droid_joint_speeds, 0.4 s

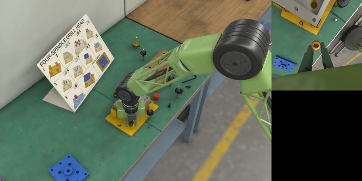R joints -4 35 104 0 40 57, 828 51 105, 0 0 -100, -80 -60 0, 23. Torso joints 572. Base. Camera 426 695 1202, 33 -57 -75, -86 -51 0

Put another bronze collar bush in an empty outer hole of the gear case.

[0.26, 0.05, -0.36, 0.00, 0.29, -0.28, 0.88, 0.000, 0.000, 0.000, 0.000]
